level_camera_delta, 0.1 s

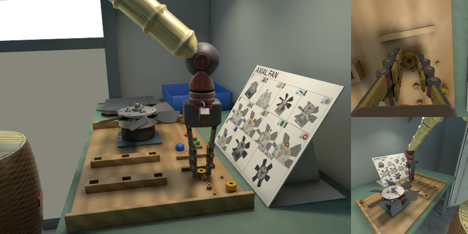R 58 348 728, -1 100 0, 100 1 3, 24. Base. Camera 387, -1 28 96, 100 3 0

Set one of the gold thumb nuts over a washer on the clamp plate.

R498472504500501499495 B500500500
